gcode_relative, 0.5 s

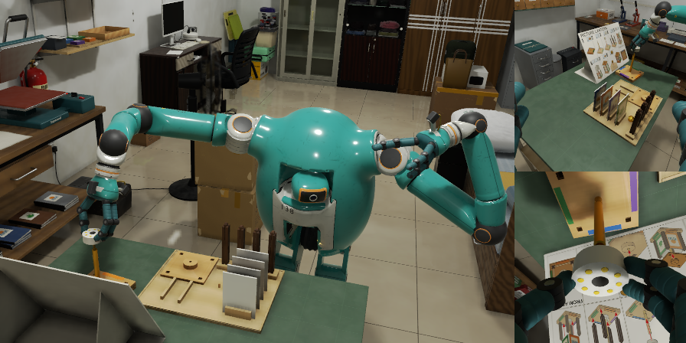R 553 -458 198, 40 -9 -91, 22 97 0, 40, tips 0 -30 145, 12 27 146, -12 28 146. L 279 247 414, 59 -75 -29, -78 -62 3, 126, tips 0 75 145, 12 -74 147, -12 -74 147. Base. Camera 1492 263 873, -88 -27 -40, -31 95 4

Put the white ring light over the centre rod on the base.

T1 G91 G1 X0.1 Y0.5 Z-20.2 A0.0 B0.0 C0.0 S25.6
